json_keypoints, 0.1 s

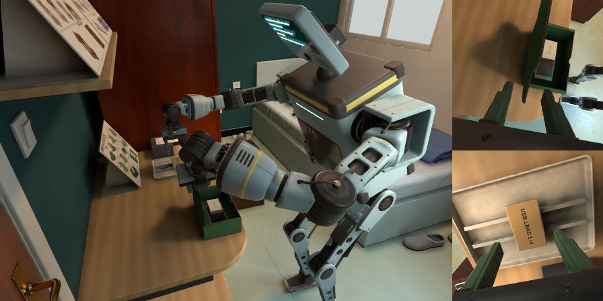R 591 -424 856, 0 -1 -100, 100 -3 0, 71. L 595 118 1016, -4 -49 -87, -100 3 3, 40. Base. Camera 709 795 1517, -25 -84 -49, -95 31 -3
{"right": {"points": [591.3, -423.2, 976.0, 545.5, -422.4, 856.1, 636.5, -425.2, 855.9]}, "left": {"points": [599.6, 177.2, 1120.5, 564.7, 118.9, 1017.2, 624.4, 116.9, 1015.4]}, "base": [0.0, 0.0, 0.000]}

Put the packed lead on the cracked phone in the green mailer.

{"right": {"points": [591.6, -421.2, 946.0, 545.7, -421.2, 826.1, 636.8, -422.4, 825.9]}, "left": {"points": [599.4, 177.1, 1120.3, 564.5, 118.8, 1017.0, 624.2, 116.9, 1015.2]}, "base": [-0.1, 0.0, 0.000]}
